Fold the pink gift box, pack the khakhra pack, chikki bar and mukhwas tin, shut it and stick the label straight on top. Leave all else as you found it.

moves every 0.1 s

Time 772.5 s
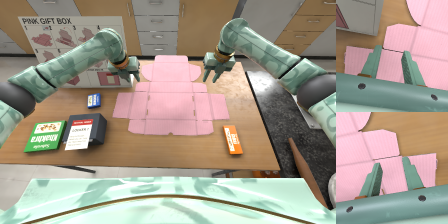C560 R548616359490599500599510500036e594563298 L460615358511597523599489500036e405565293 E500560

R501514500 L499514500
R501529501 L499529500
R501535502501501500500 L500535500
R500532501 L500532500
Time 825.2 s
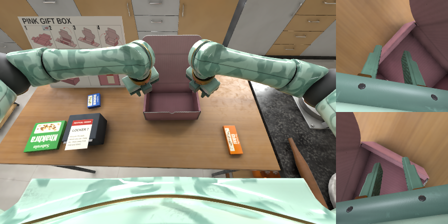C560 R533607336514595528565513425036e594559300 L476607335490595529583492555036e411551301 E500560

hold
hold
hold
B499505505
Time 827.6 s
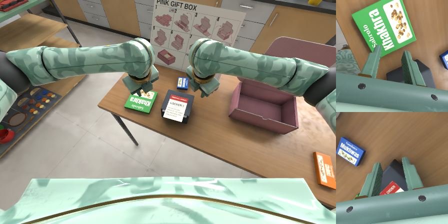C560 R533607336514596526560513421036e594559300 L476607335491596527579491560036e411551301 E500560

R489499499499507502500 L493500502499496499500
R474497499497515504500 L485500505497491498500
R460496500495522505500 L476501509495487497500
R450496500494529507500 L470501511494483496500
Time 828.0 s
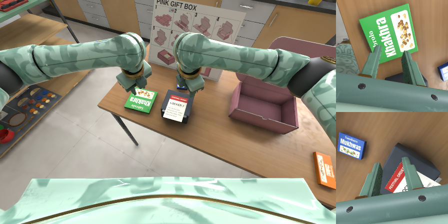C560 R519606336513598517536511407036e585556304 L468607338490598520569492572036e408550299 E500560

R446496499494531508500 L468501511494481495500
R445495499494531508500 L469500511494481495500
R445496499495532508500e453496505 L469501511494482496500
R448499499495530508500e457502500 L470503512494482496500
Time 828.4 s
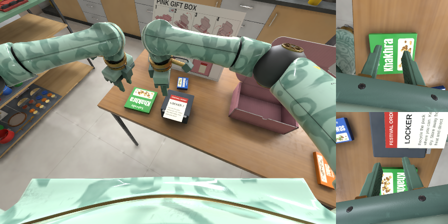C560 R495604335506600503488504401036e563552309 L454608343494599508544496589036e400549295 E500560

R465513499496520506500e473510496 L473510510494483496500
R483527500499510504500 L478518508495485496500
R495535500 L490526504497490497500
R500535500 L500529501499496499500
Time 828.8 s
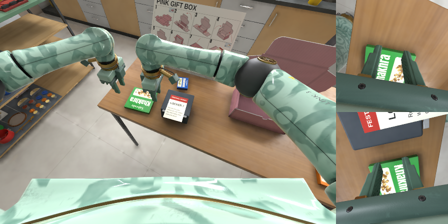C560 R488616335502600499473500404036e554558306 L446617346499600500526500596036e398553293 E500560

R501529499 L504525499
R500521499 L504518498
R500510500 L502509498
hold
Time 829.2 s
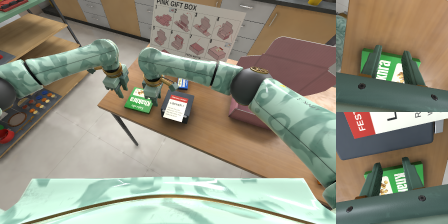C560 R488624335502600500474500404036e553564304 L448624345498600501527500596036e400557293 E500560

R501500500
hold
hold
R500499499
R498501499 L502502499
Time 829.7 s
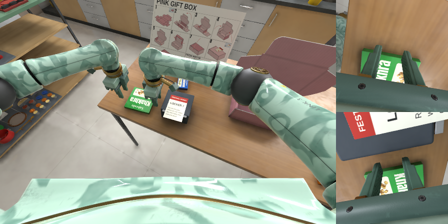C560 R488624335502600500474500404036e553564304 L448624345498600501527500596036e400557293 E500560

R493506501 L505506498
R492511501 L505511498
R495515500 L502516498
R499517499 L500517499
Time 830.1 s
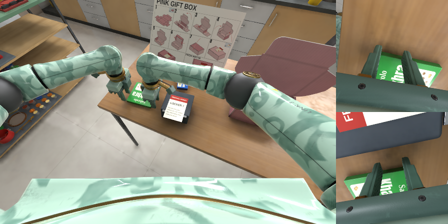C560 R486630335502600500474500404036e549566303 L449629345498600501526499596036e401560293 E500560

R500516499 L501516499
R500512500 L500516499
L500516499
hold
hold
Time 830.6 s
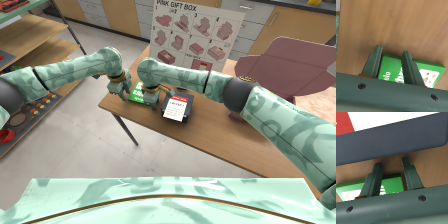C560 R485633335502600500474501403036e548568303 L449630346499600503526497596035e401561293 E500560

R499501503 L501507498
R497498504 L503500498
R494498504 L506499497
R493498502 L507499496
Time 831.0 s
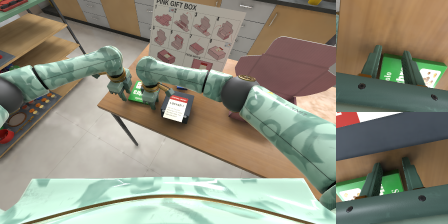C560 R484633335502600500473500404036e547567301 L450629344499600502526499596036e402560292 E500560

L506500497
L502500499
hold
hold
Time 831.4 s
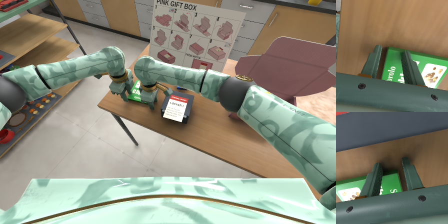C560 R483633336502600500474500404036e545567301 L452629344498600501526500596036e403561293 E500560

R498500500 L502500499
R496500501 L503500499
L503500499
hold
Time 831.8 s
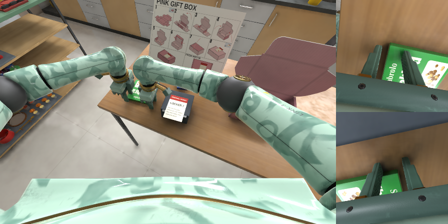C560 R482633336502600500474500404036e544567301 L453629344498600501527500596036e403561294 E500560

hold
hold
R503488506 L498491504
R507478515 L497484510
R511481524 L495488517
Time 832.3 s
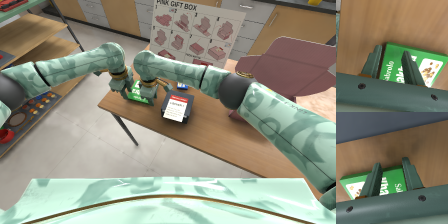C560 R484628339502600500474500404036e545564303 L452626346498600501526499596036e403559294 E500560

R513490527 L494496522
R509495519 L492499525
L493500523
L496499513
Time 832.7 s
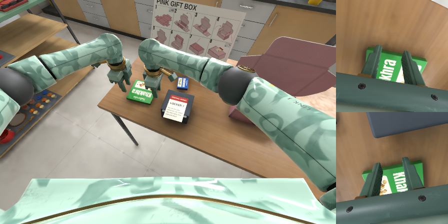C560 R487625347502600499474500403036e543562303 L449625356499600500527500596036e409558297 E500560

L498499504
hold
hold
R498502500 L503502500
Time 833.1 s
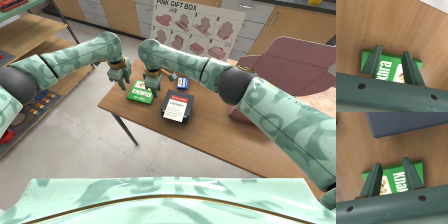C560 R487625347502600500474500404036e544562303 L448625357498600501527500596036e409558298 E500560

R497505501 L505505499
R498511500 L503511499
R499516499 L501516500
R499517500 L500517500
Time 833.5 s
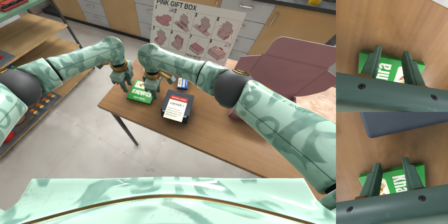C560 R486630347502600499474500404036e541563302 L450630357498600501527500596036e411561298 E500560

R500514500 L500514499
R500508499 L500507499
hold
hold
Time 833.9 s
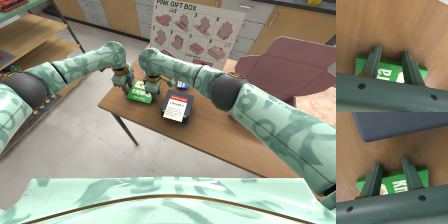C560 R486633348502600500474500404035e539565301 L449633358498600501527499596036e412563298 E500560

R499500500 L502500499
R497498501 L504498498
R494498501 L506498498
R493498501 L507498498
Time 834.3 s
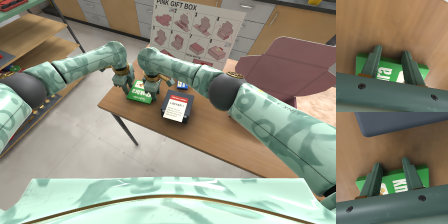C560 R486633348502600499474500404036e537564300 L450633357498600501526500596036e412562298 E500560

R493498500
L508499497
hold
hold
hold
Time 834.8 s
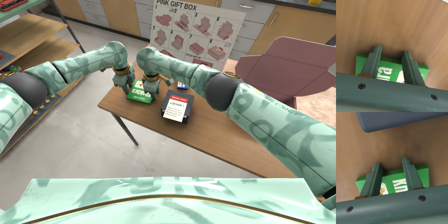C560 R485633348503600499474500403036e535563300 L450633357497600501526500597036e413562298 E500560

R495497499 L507497498
R495490499 L507491498
R495482499 L506483498
R495472499 L506473498
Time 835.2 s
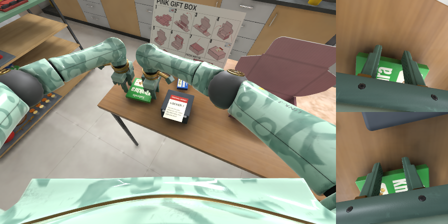C560 R485630348503600499474500404036e537562301 L450629357497600501526500597036e412561298 E500560

R495464499 L507465498
R496461499 L507462497499500499500
R498462498500498502500e511482509 L509463495499499499500
R507468495500494502500 L517469488499495498500
